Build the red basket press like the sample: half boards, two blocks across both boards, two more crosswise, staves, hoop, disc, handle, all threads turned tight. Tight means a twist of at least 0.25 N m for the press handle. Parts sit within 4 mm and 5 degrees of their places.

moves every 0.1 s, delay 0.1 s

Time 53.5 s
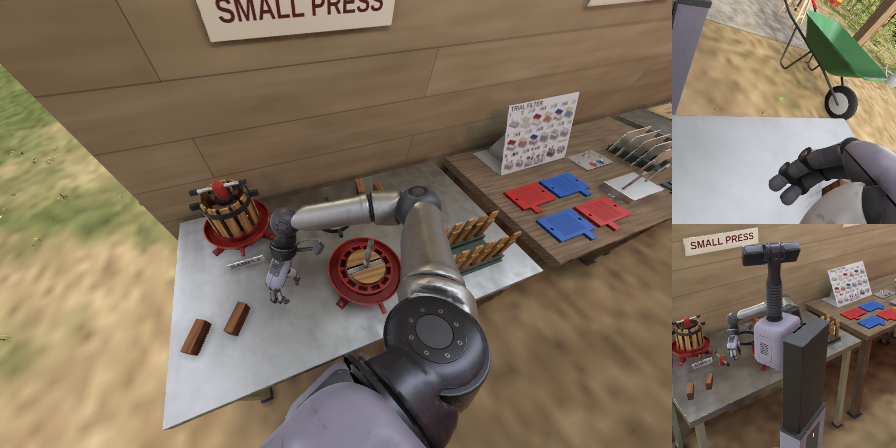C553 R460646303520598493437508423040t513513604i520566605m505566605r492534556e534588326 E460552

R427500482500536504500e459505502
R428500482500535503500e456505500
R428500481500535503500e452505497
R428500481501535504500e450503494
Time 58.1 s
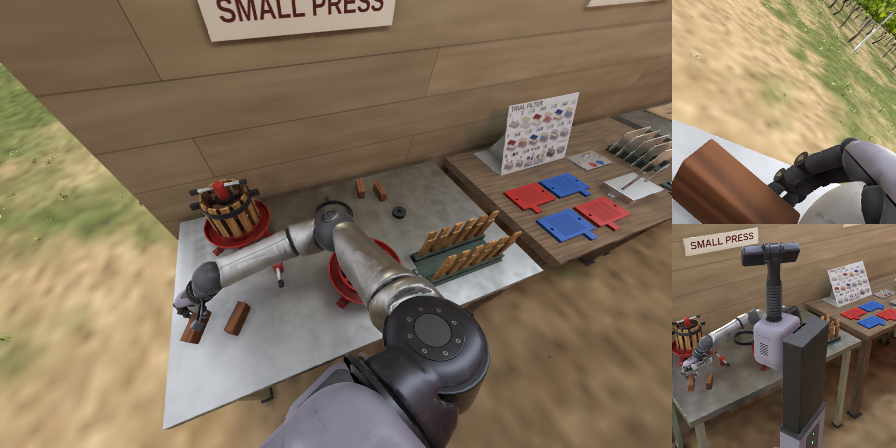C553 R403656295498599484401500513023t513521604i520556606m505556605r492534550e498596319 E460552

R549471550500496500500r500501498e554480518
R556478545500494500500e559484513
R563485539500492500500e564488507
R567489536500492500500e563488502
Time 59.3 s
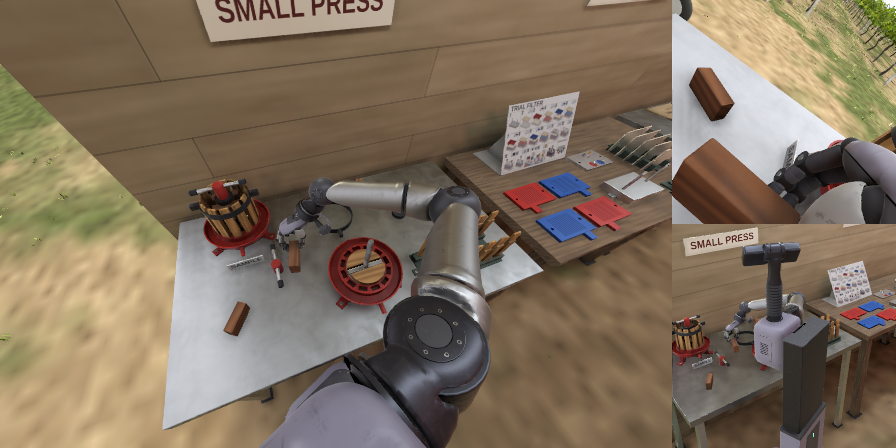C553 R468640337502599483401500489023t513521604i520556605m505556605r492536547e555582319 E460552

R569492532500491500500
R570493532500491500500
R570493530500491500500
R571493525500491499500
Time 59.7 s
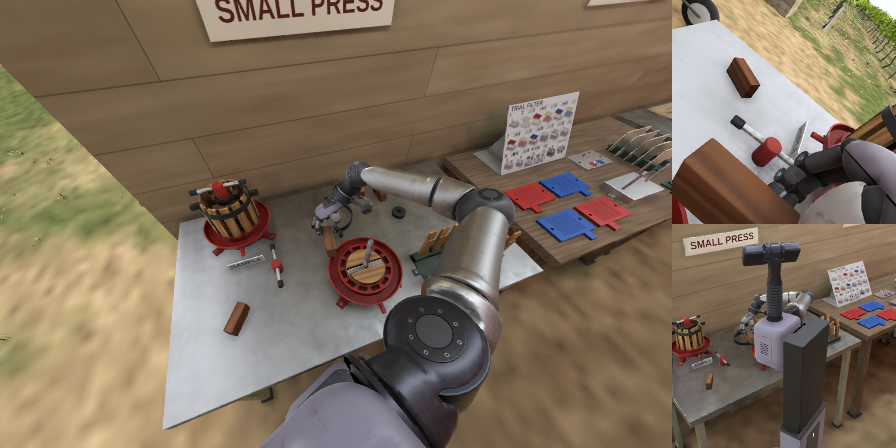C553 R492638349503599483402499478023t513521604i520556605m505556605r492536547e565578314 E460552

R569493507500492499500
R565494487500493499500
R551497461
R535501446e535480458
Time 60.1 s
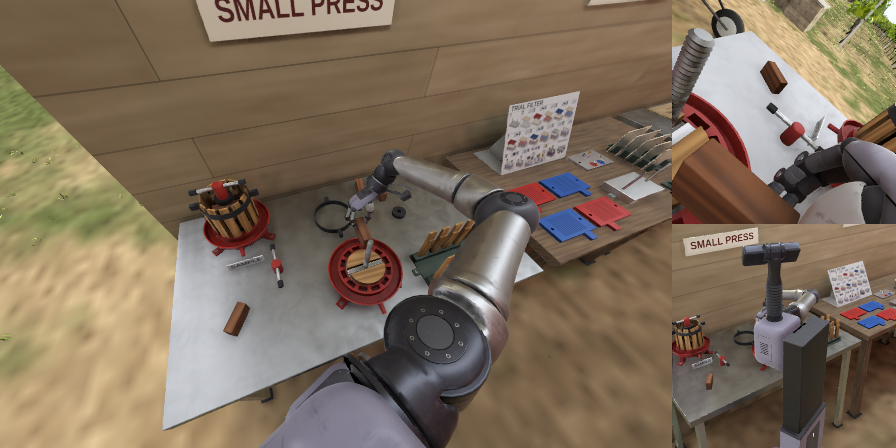C553 R517636353505599483405499469023t513521604i520556605m505556605r492536547e572575308 E460552

R513510451500499500500
R498517468
R492515486
hold
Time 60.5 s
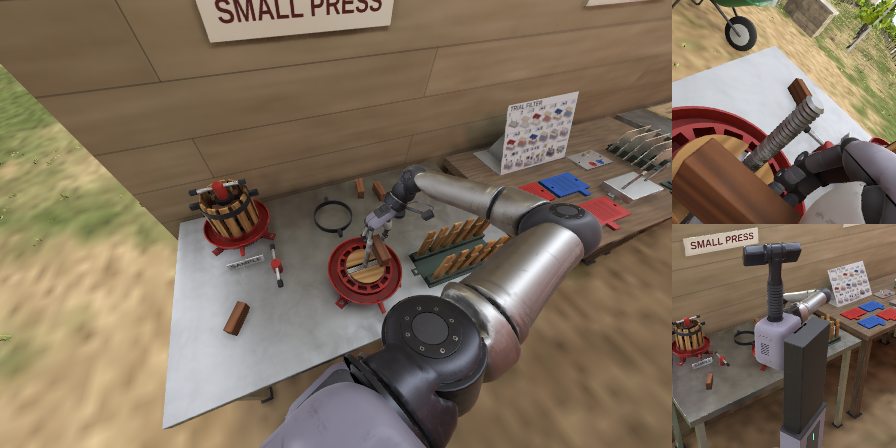C553 R525638338505599484406499466023t513521604i520556605m505556605r492536547e580570298 E460552

R498502499
hold
hold
hold
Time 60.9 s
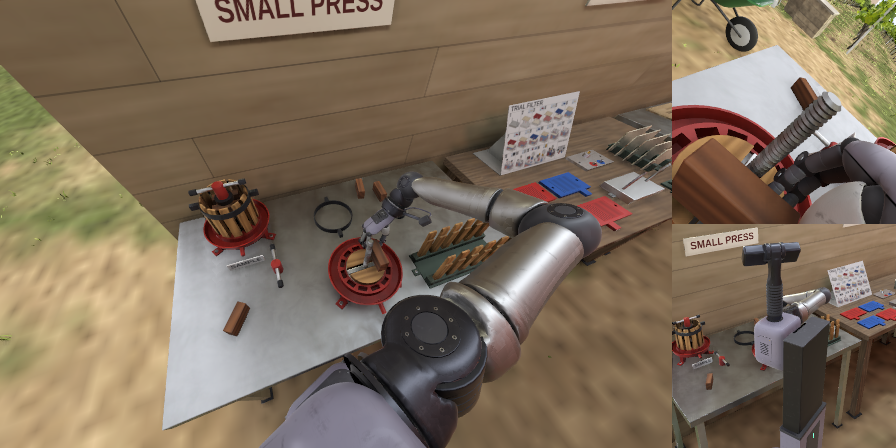C553 R524641337505599484406499466023t513521604i520556605m505556605r492536547e581570298 E460552

hold
R498499500
R498499500
hold
hold
R499499500
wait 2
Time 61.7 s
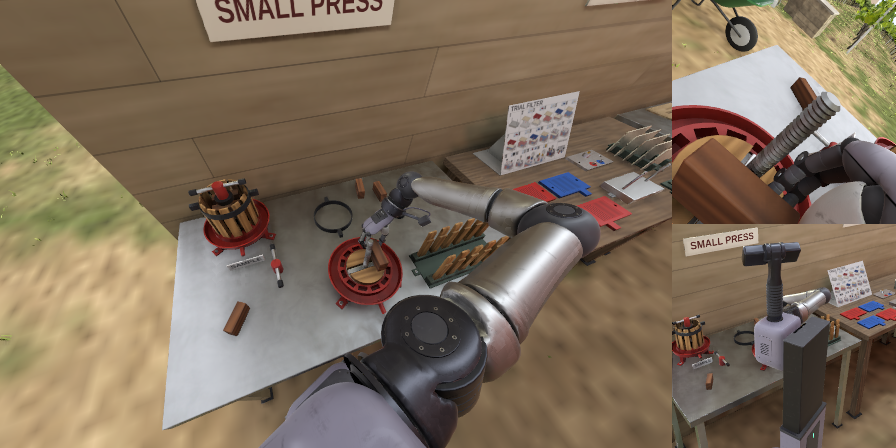C553 R524641337505599484406499466023t513521604i520556605m505556605r492536547e580570298 E460552

R498500499
R497502498498500499500
R495503497497500499500
R495504497497499498500
R495505498498499499500
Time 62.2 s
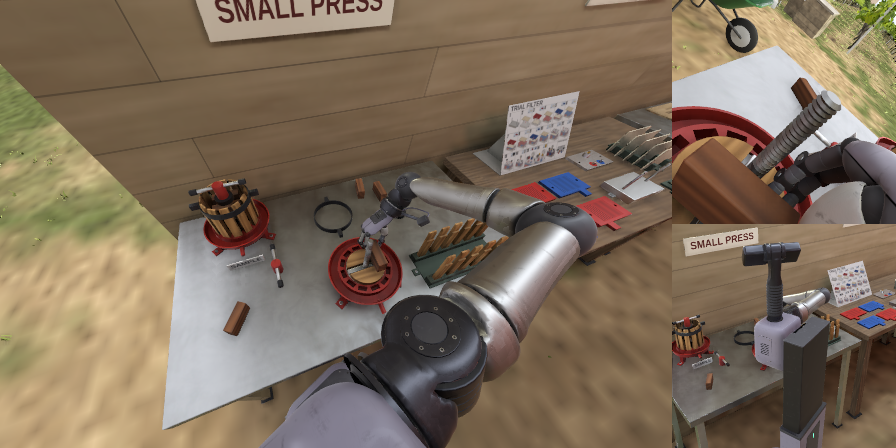C553 R523641337506598482406499466023t513521604i520556605m505556605r492536547e580571299 E460552

R497506499
R499505499
hold
R499501499
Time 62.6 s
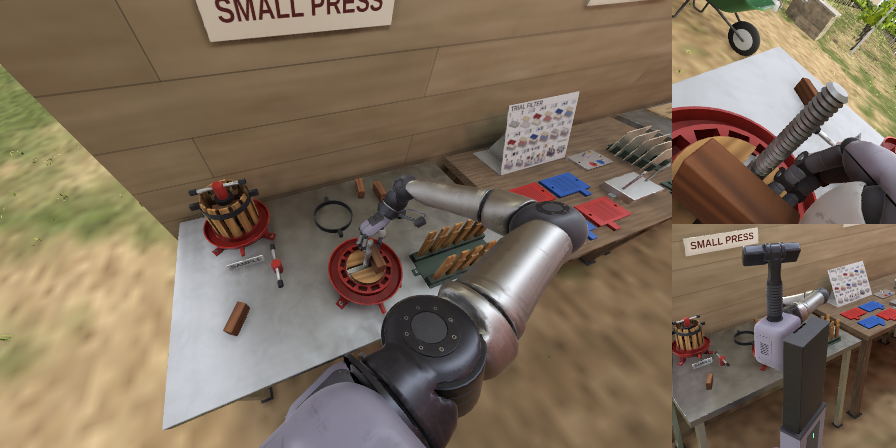C553 R522643336507598480406499466023t513521604i520556605m505556605r492536547e579572300 E460552

hold
hold
hold
Rt501511497i499494498m500495498
R499500500t500503500i500499500m500499500
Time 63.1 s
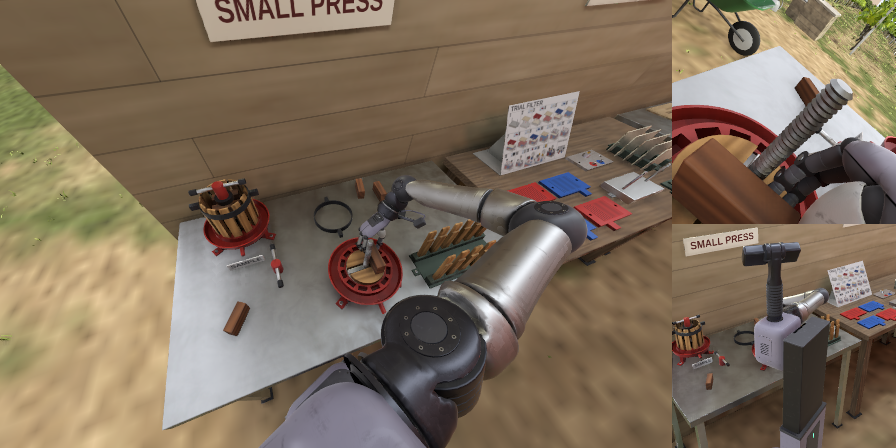C553 R522644336507598480406499466023t513521604i520556605m505556605r492536547e579572300 E460552

Rt500499500i500501500m500501500
R499499499t500498500i500503500m500502500
R500495499t500497500i500504500m500504500
R499489499t500496500i500504500m500504500
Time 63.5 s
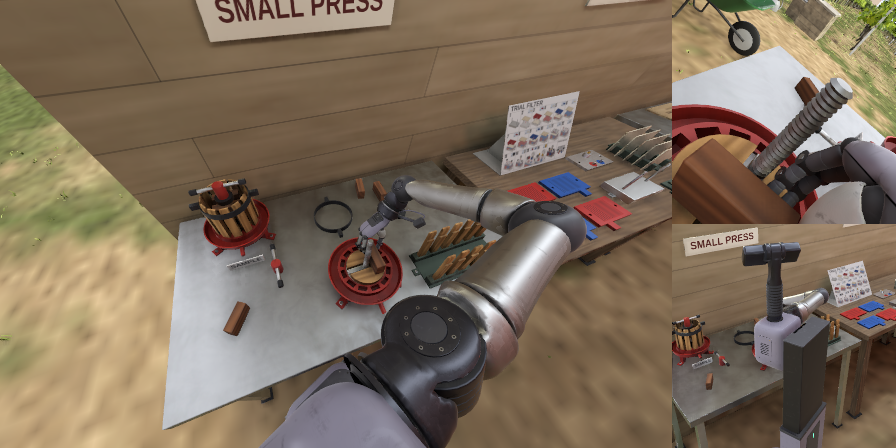C553 R522644336507598480406499466028t513518604i520558605m505558605r492536547e579572300 E460552

R494481497t500498500i500504500m500504500r500499502
R485476494500501500500t500499500r500499504
R467481487500503500500r500498505
R449490481500505500500t500497500i500503500m500503500r500499505
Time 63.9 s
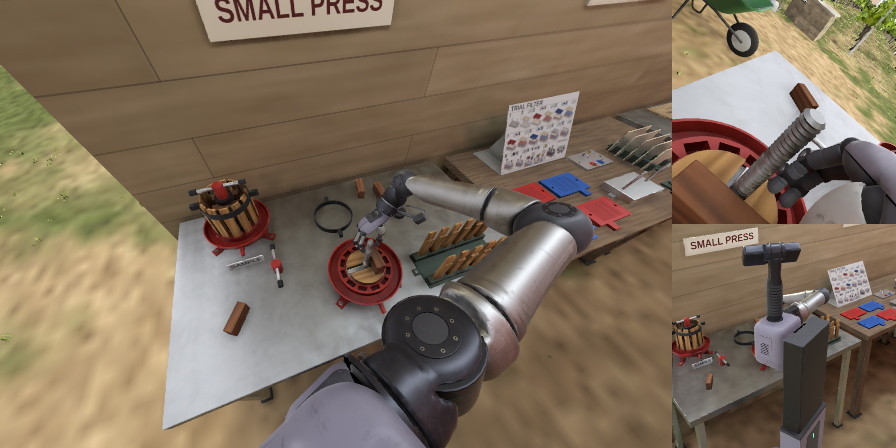C553 R518637334506598480406499467035t513516604i520563605m505563605r492534550e580571299 E460552

R436497476500507500500m500503500r500499504
R431499475500510500500r500500503
R431500474501512500500r500500502
R431500474501513500500
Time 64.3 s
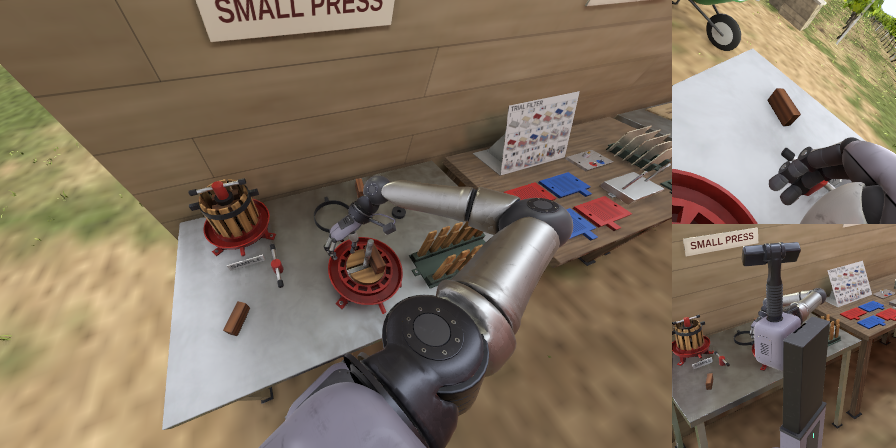C553 R495636326505598480403500477040t513513604i520565605m505565605r492534555e575574305 E460552

R431502473501513501500
R431504474501513501500
R432507474501513501500e460520528
R432508474501513500500e454522528
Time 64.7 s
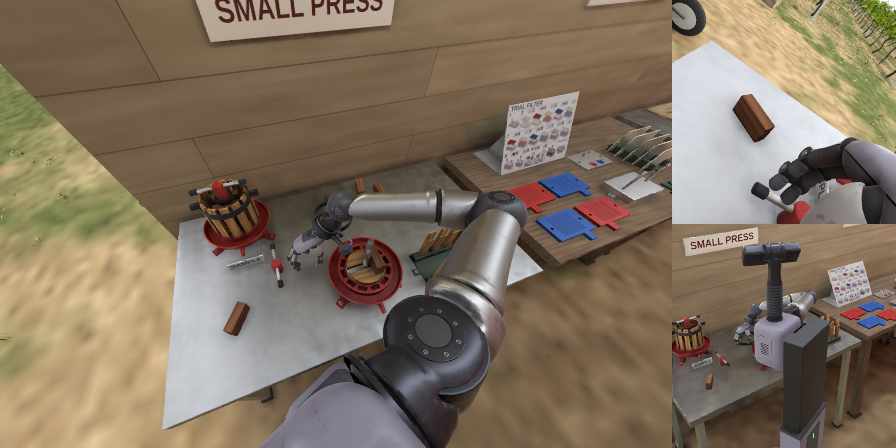C553 R474638318502598481400500490040t513513604i520565605m505566605r492534555e567577312 E460552

R432510473500513500500e448525526
R432511474501514500500e443524523
R432512474501514500500e438525518
R433513475501514500500e435526512
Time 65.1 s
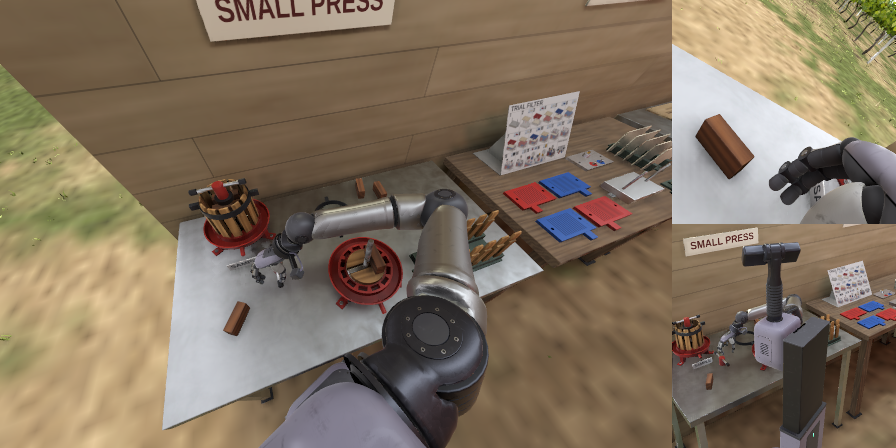C553 R447642308499598482400501508040t513513604i520565605m505566605r492534555e544588323 E460552

R436516476501513501500
R443521478501512500500
R461526485501508500500
R480527492
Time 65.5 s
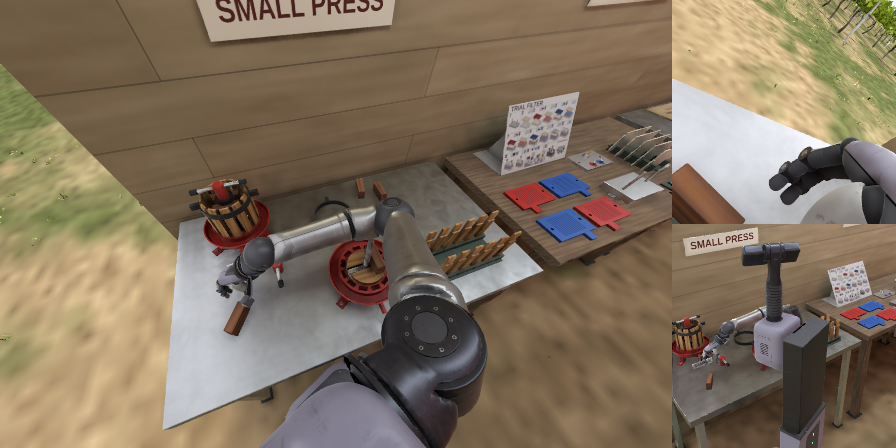C553 R427648300497598482402501521040t513513604i520565605m505566605r492534555e523596324 E460552

R494520498
R500510499
hold
hold
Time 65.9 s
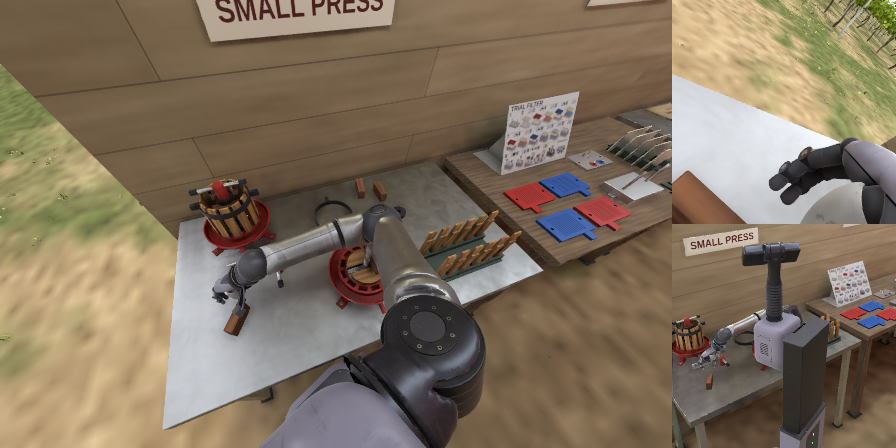C553 R425654300496598483403500522040t513513604i520565605m505566605r492534555e521598323 E460552

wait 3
R500500499
hold
hold
R500509498
R500518498
R500526498e499514494
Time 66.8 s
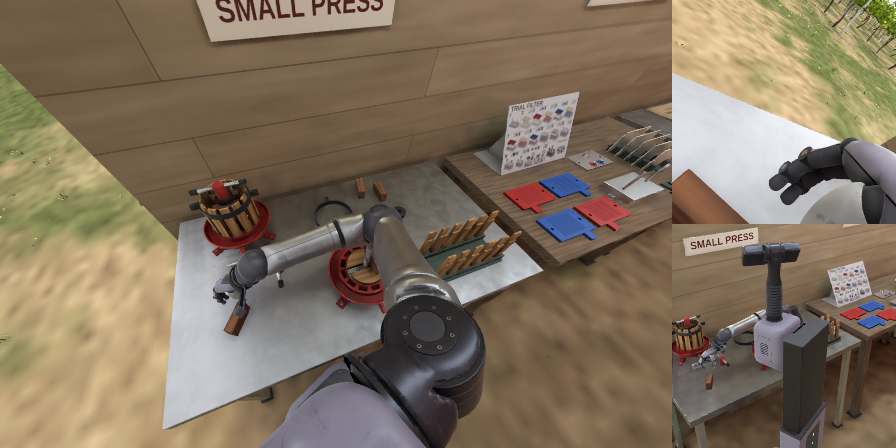C553 R426655300496598483403500522040t513513604i520565605m505566605r492534555e521600323 E460552

R499527499
R499525499
R499521499t500505500i500496500m500496500
R500514499i500495500m500495500
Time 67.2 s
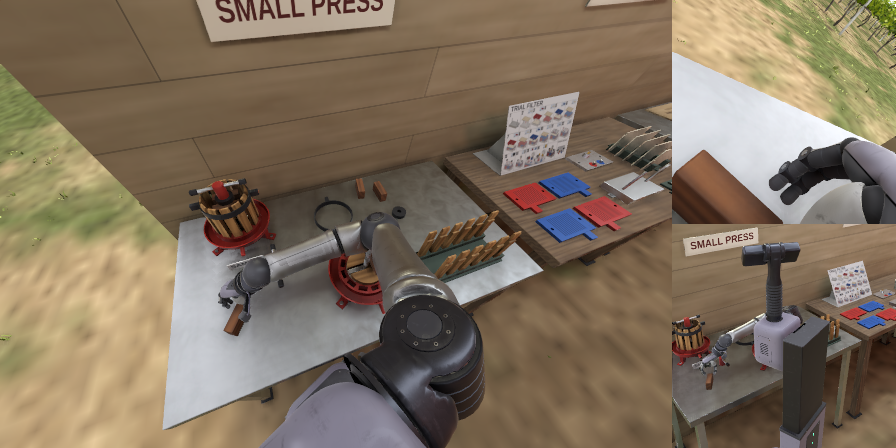C553 R425664300496598483403500522040t513513604i520565605m505566605r492534555e521603321 E460552

R500507499t500505500i500495500m500495500
Rt500504500i500495500m500495500
Rt500504500i500495500m500495500
Rt500504500i500495500m500495500
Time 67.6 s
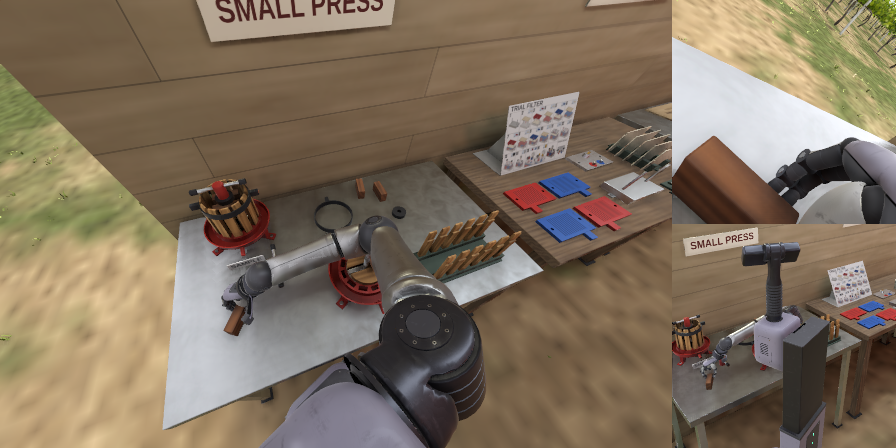C553 R426667300496598483403500522029t513518605i520560605m505560605r492534555e520605320 E460552

Rt500499500i500499500m500495500
Rt500506499i499498499m500498499
Rt501513497i499495499m500496498r500500498
Rt501519495i499492498m500494497
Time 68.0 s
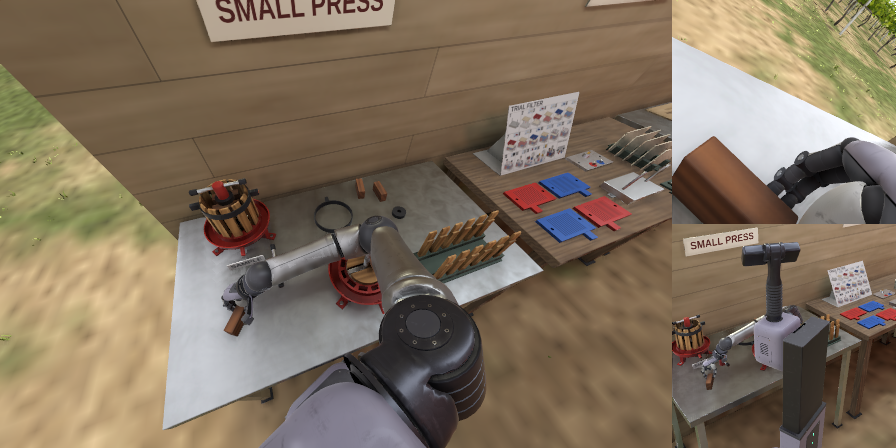C553 R426667300496598483403500522025t513519605i520557605m505556605r492534555e520605320 E460552

Rr500500497
Rt501517495i499490497m500491497
R500497499r500500498
R502487500r500500498
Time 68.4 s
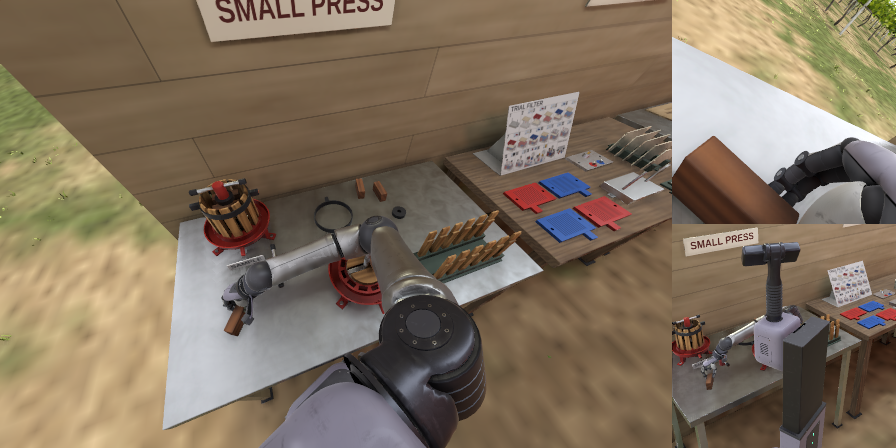C553 R426667300496598483403500522023t512521604i520556605m506557605r492534552e520605320 E460552

R507474502500499500500
R524469508500495500500t502517495i499491498r500500498
R543470515500491500500e545473508
R558474521500488500500r500501498e559469504
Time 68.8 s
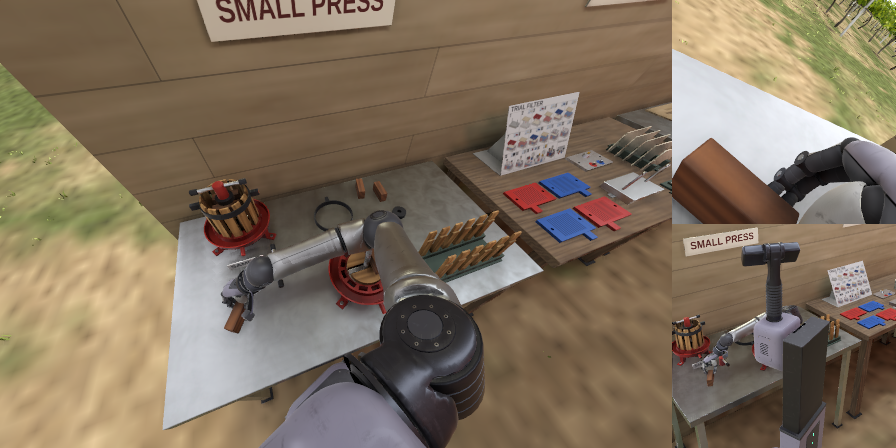C553 R429661301497598483402500521023t512521604i520556605m506556605r492534550e524601322 E460552

R564476523500487500500e563468498
R565478523500486501500
R564479522500486500500r500501499
R564479523500486500500
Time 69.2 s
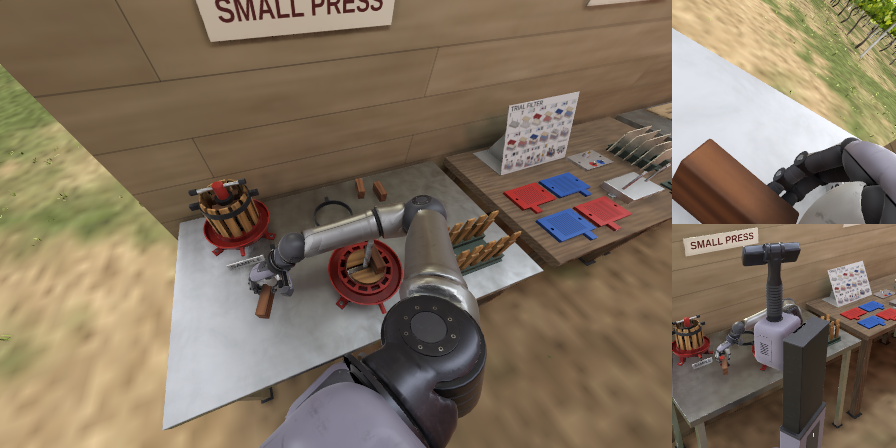C553 R450652309499599483400500506023t513521604i520556605m506556605r492535548e545589322 E460552

R565478523500486500500
R565479523499486500500
R565478523499486500500
R565479524500486500500
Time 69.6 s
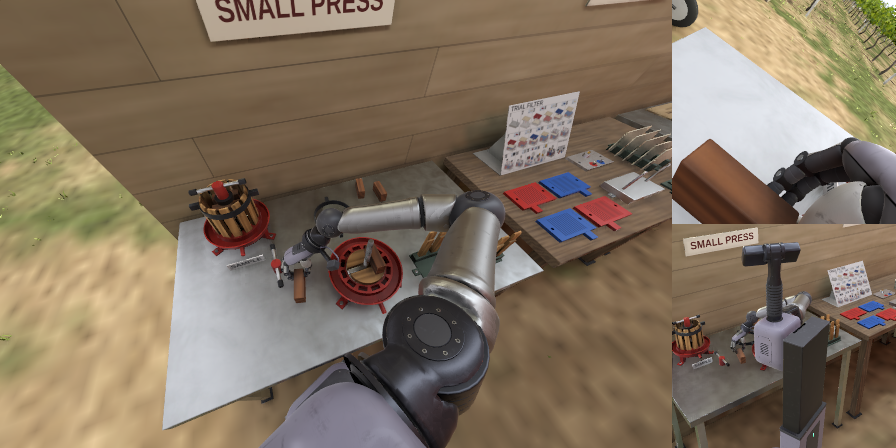C553 R473645317501599483401499489023t513521604i520556605m506556605r492536548e564580315 E460552

R565479524500486500500
R563482523500487500500
R559487521499488500500
R546499517500491500500
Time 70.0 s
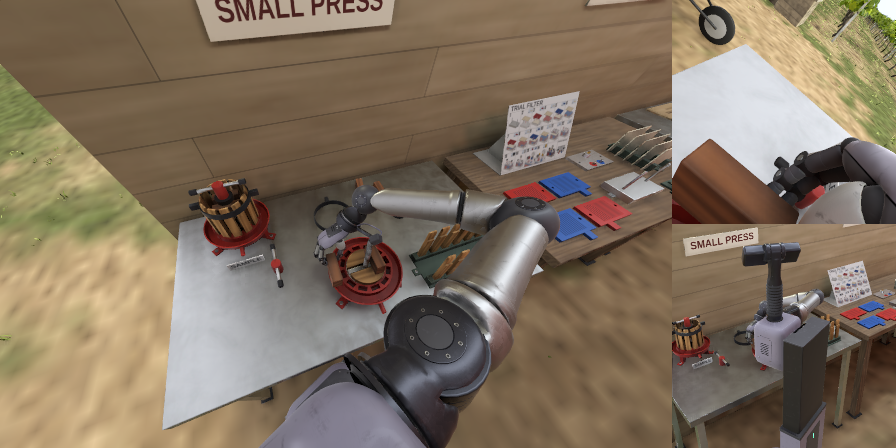C553 R495638326503599484404499473023t513521604i520556605m506556605r492536548e575574304 E460552

R531510511
R515512506500498499500
R506507502
hold
